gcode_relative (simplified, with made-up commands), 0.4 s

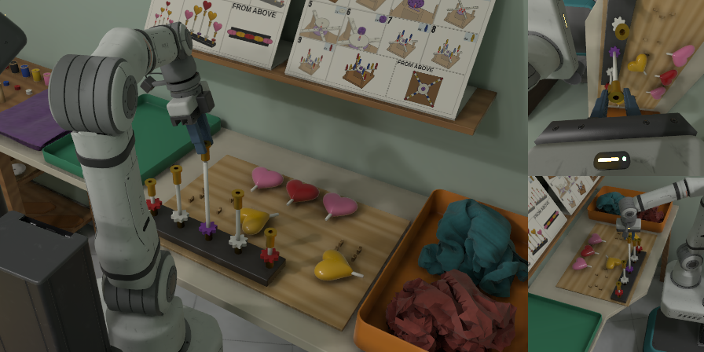R 362 35 1075, 4 -27 -96, 99 13 0, 27. Base. Camera -497 -480 1685, 75 33 -57, 41 -91 2

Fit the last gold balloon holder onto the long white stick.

G91 G1 X0.2 Y0.0 Z-9.9 A0.0 B0.0 C0.0 S1.2
